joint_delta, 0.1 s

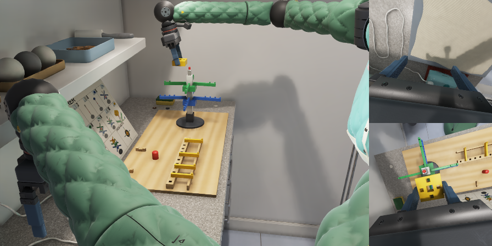R joints 83 72 -80 89 -87 107 -161, 716 -644 308, -26 1 -97, 4 100 1, 56. L joints 70 50 -68 99 78 -98 46, 808 302 244, 0 0 -100, 0 100 0, 110. Torso joints 871. Base. Camera 488 787 642, 13 -91 -40, -99 -14 -2

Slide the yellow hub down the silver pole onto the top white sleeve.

R498509501510501499502490 L500500500501500500500500 B500500500
